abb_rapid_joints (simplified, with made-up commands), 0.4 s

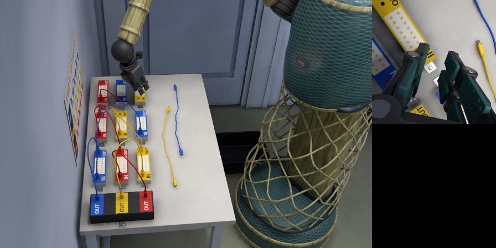R joints 130 36 13 100 -49 -62 10, 655 -428 104, -35 -7 -93, -19 98 0, 26. Torso joints 715. Camera 1385 810 1219, -46 -58 -68, -81 59 4
MoveAbsJ [129.6,36.4,12.7,99.9,-48.7,-62.4,10.3], v10, fine, tool0;
g_MoveTo 26.0;
Set_torso [714.9];

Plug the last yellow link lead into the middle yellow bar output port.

MoveAbsJ [123.4,25.4,14.7,98.6,-48.9,-77.7,1.0], v150, fine, tool0;
